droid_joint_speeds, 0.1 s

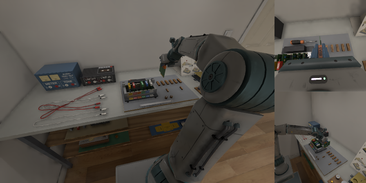R joints 73 9 56 97 12 37 -30, 604 -166 204, 69 2 -72, 3 -100 1, 12. Torso joints 333. Base. Camera 7 134 504, 75 -14 -65, -19 -98 0

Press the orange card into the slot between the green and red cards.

[0.00, -0.56, 0.10, 0.37, 0.52, -0.06, -0.04, 1.00, 0.000, 0.000, 0.000, 0.00]
